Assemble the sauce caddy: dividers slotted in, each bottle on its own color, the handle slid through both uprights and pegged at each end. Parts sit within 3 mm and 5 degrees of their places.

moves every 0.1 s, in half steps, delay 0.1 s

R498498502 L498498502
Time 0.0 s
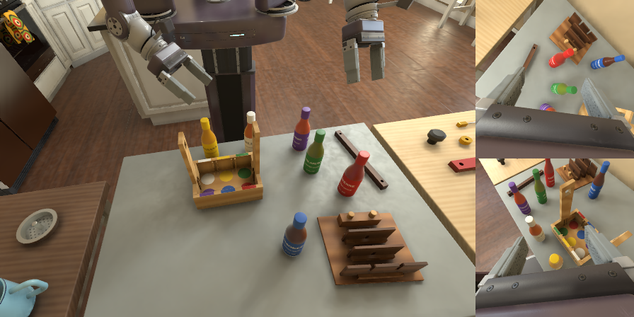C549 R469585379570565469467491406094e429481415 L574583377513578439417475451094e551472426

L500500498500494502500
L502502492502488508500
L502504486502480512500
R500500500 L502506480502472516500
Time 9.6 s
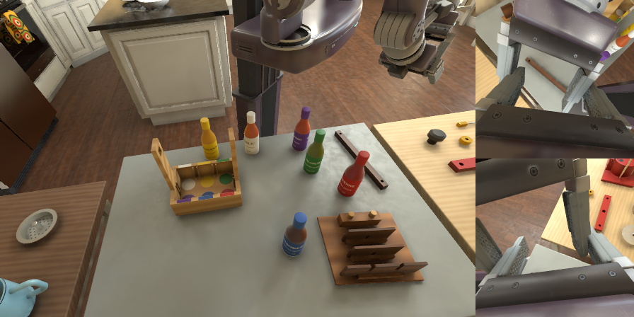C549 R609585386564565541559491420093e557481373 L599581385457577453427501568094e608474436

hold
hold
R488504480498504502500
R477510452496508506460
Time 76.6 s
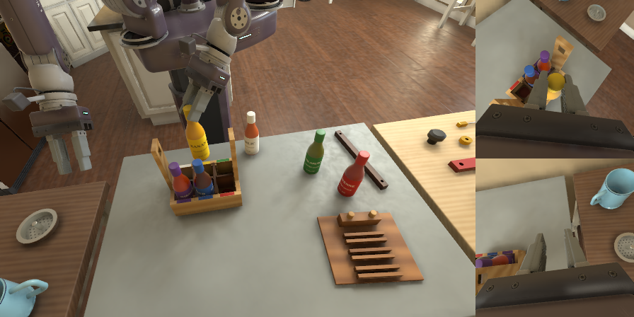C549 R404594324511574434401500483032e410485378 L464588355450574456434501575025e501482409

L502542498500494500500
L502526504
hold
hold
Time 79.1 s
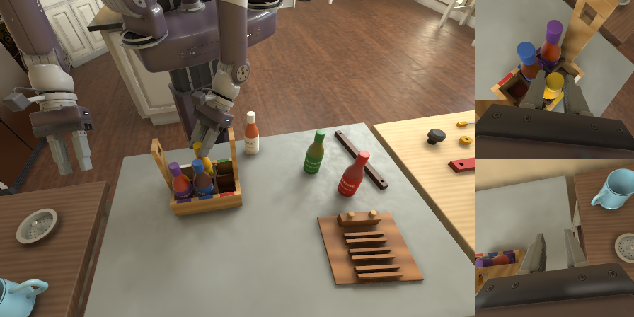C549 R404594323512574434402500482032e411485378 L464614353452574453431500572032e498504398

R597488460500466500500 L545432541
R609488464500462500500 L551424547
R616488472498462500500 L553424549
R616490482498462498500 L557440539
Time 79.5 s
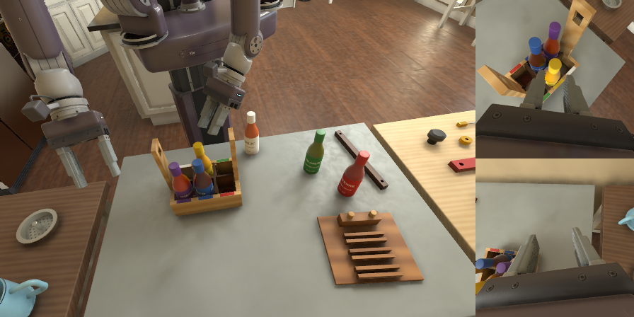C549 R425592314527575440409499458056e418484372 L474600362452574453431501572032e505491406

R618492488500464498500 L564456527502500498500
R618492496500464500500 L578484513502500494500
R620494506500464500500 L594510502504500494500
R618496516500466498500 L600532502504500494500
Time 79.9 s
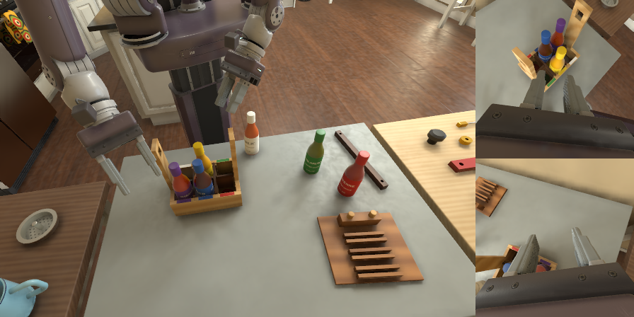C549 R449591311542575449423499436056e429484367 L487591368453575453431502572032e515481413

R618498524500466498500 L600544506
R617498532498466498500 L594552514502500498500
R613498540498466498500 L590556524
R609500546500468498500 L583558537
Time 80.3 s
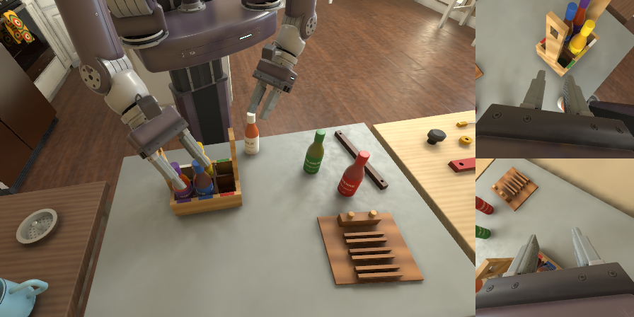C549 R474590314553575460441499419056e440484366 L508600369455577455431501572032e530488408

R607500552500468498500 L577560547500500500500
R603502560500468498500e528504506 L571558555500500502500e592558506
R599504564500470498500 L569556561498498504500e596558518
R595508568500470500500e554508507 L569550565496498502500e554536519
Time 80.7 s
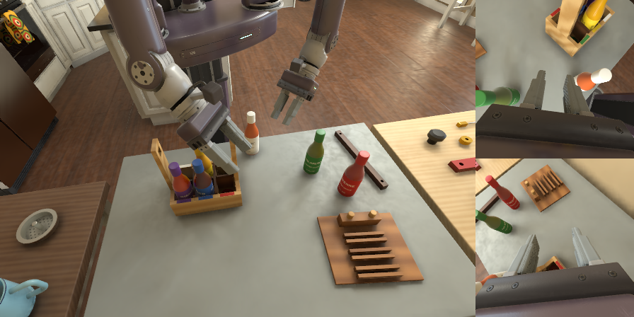C549 R497591325561575474461499408056e450485368 L524612377453576455431501573032e548499408

R591510574500470500500 L567540563496500502500e581546553
R587510581500472498500 L559526553e575534545
R583514583500472498500 L547516537
R579518583502472498500 L526506520
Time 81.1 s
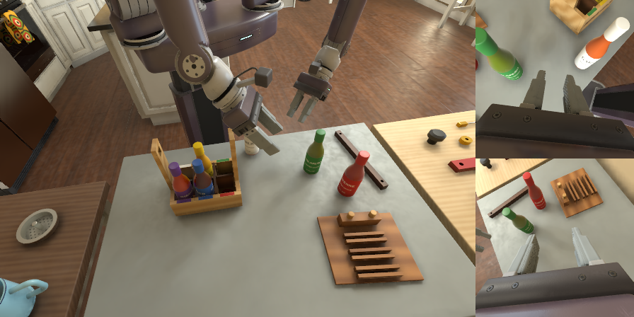C549 R517593339565575486481499402056e462487371 L538621390452574453431501572032e566509417

R575522583502474498500 L508500506
R571530579500478498500
R567538571500480498500
R555542549500486498500
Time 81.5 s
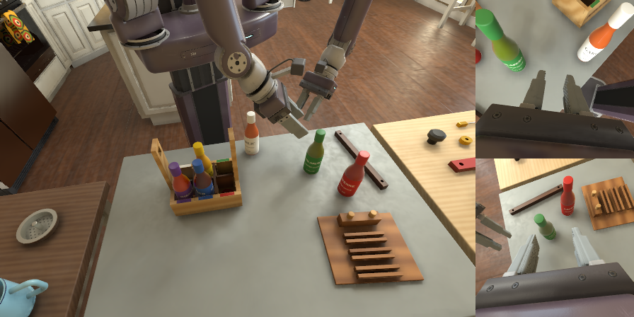C549 R534598356567575498499499400056e473493376 L542622392452574453431501572032e569510420

R538538525
R518522510
hold
R496500500
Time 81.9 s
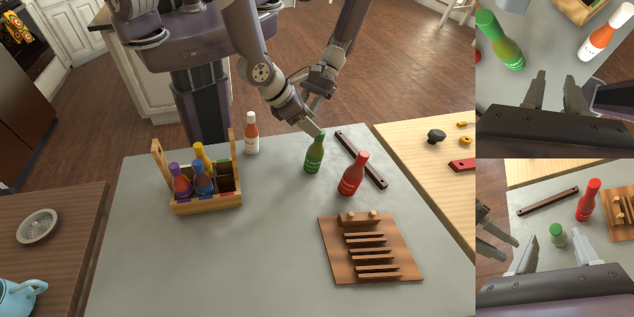C549 R543606363567574503505499400056e480500378 L542622392452574453431501572032e569510420

hold
hold
hold
R496498500
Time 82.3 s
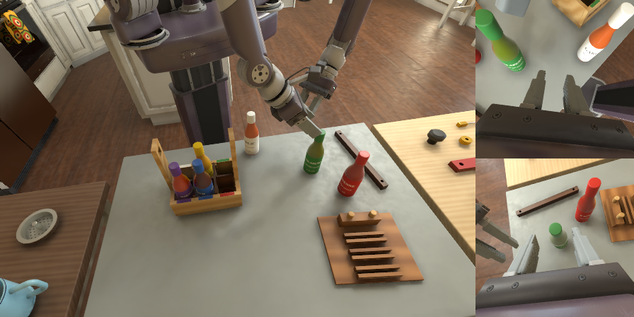C549 R543606363567574503505499400056e480501378 L542622392452575453431501572032e569510420

R494498498 L496498498
hold
hold
hold
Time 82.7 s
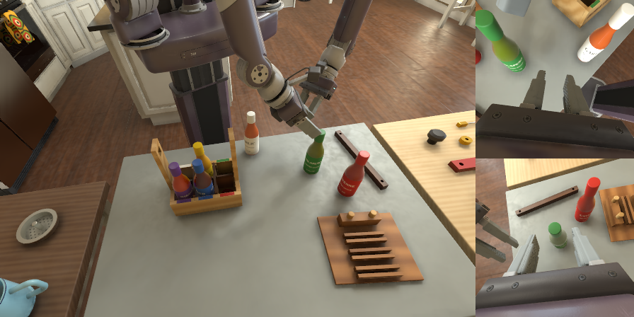C549 R543606362567574503505499400056e480501378 L542622392452574453431501572032e568510420

R508512502
R518526502
R524538502
R528542504500498500500
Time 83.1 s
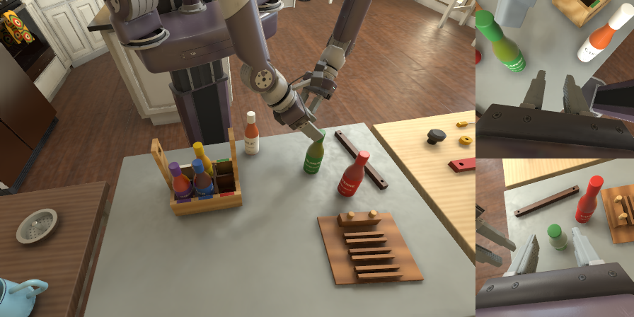C549 R546610363567574503505499400056e482504377 L542622392452575453431501572032e568510420

R524536504
R518524502500500500500
R508512502
hold
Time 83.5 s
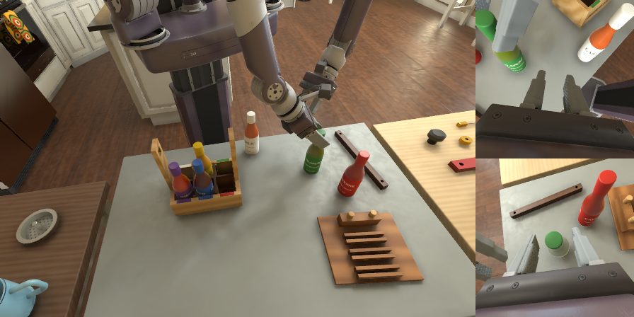C549 R551617363567575503506499400056e486512377 L542622392452575453431501572032e568510420

hold
R498498500500500500460
R498498500500500500460
R498498500500500500460
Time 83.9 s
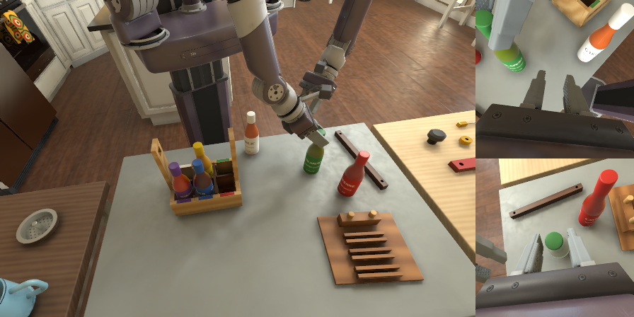C549 R551618363566575503506499400027e487512377 L542622392452574453431501572032e568510420

R498498500500500498490
R498498500500500498490
R498498502500500500490
hold
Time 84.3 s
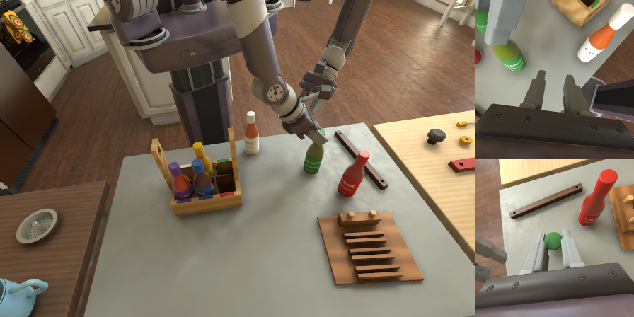C549 R551618363567574504506500400025e487512377 L542622392452574453431501572032e568510420

hold
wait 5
R496498502
hold
hold
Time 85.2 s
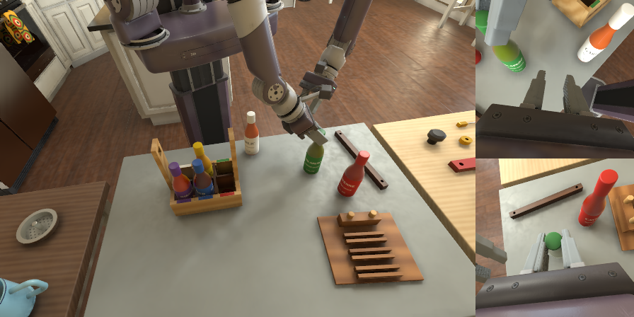C549 R551618363567574503506499400025e487512377 L542622392452574453431501572032e568510420

R496472500
R494444496
R490416484498500498500
R480402470498498496500
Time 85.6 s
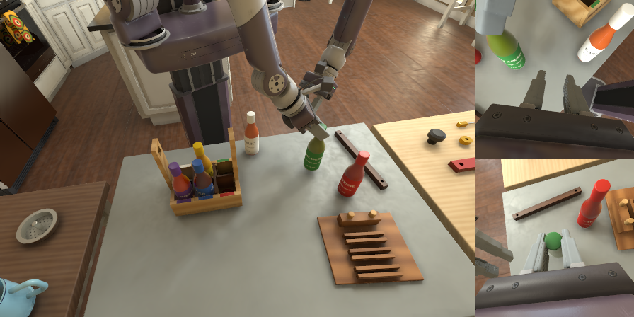C549 R550611362566575504506500400025e485507377 L542622392452574453431501572032e568510420

R469398459498498496500
R461402455498498496500
R453406453496498496500
R445410455496498496500
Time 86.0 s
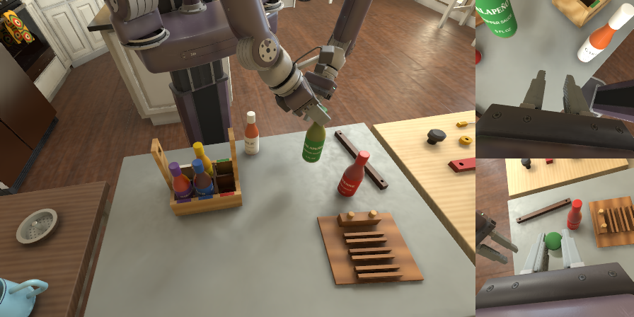C549 R543590354568574503507498400025e477491376 L542622392452574453431501572032e568510420

R437412457498498496500
R431416461498498496500
R423422469498498496500
R418426477498498498500
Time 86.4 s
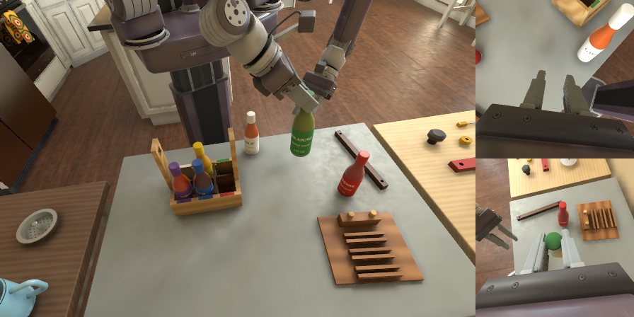C549 R530573345569572503508497400025e464478375 L542622392452574453431501572032e568510420

R412432485498496500500
R406436494
R400444506500496500500
R398454518
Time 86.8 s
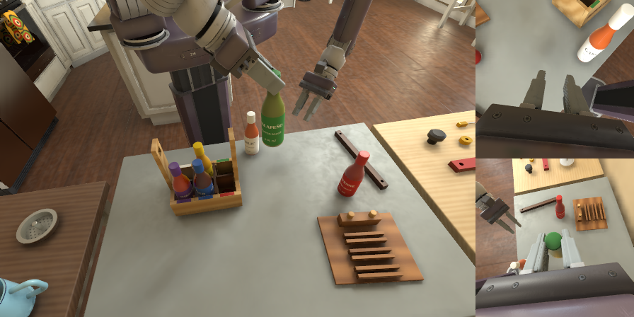C549 R511559343569572504510496401025e450467380 L542622392452574453431501572032e568510420

R399468532502496502500
R399484542502496504500
R411508548502498504500
R427530547502498504500
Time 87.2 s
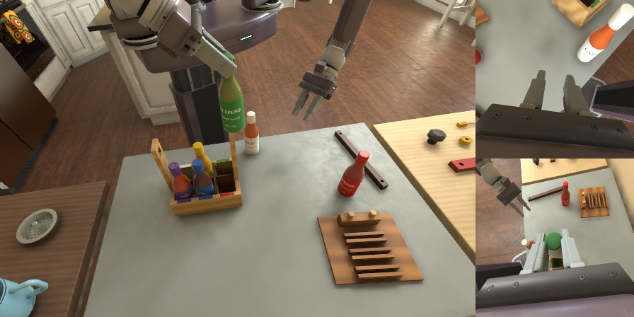C549 R490554350568573506512497401025e439462390 L541622392452574453431501572032e568510420

R455556535504498504500
R476578518
R490596506
R496606500
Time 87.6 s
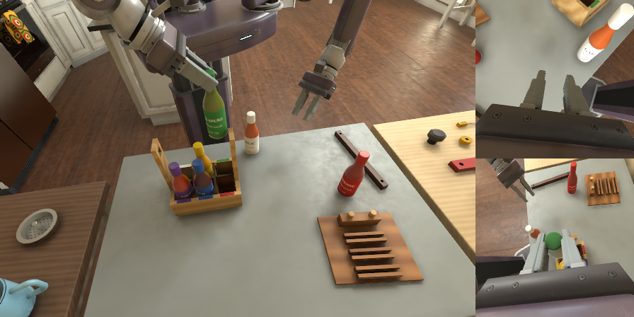C549 R482568356566574508513499401025e437464387 L541622392452575453431501572032e568510419

R496608502500500502500
R494602504
R494582504
R496558502
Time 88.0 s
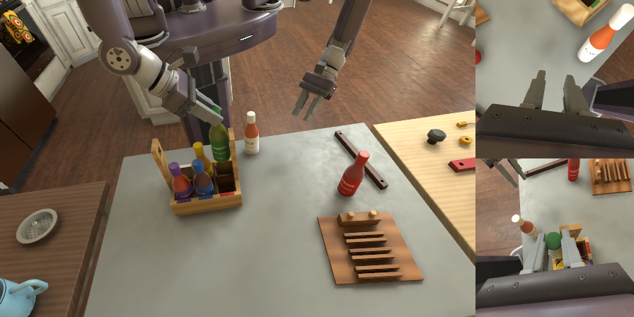C549 R482591356566574509513500401025e440479370 L541622391452575453431501572032e568510419

R496532502
hold
hold
hold
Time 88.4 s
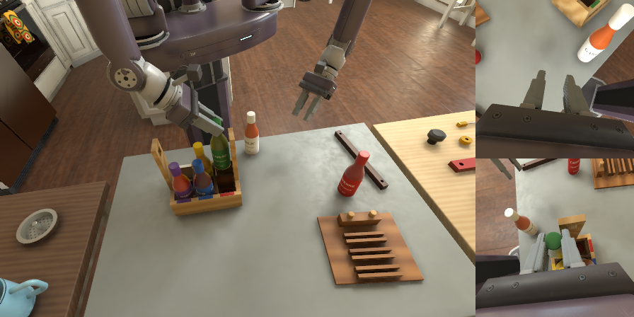C549 R481597356566575508513500401025e440486365 L541622391452575454431501572032e568510420

hold
hold
R500496500
hold
R500498502
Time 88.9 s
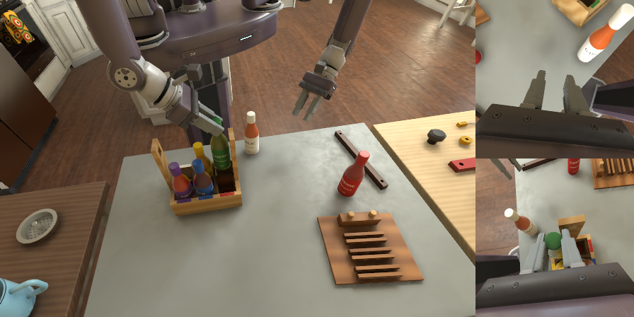C549 R481597355566575508513500401025e440486365 L541622392452575454431501572032e568510419

hold
hold
R498508500
R498522500
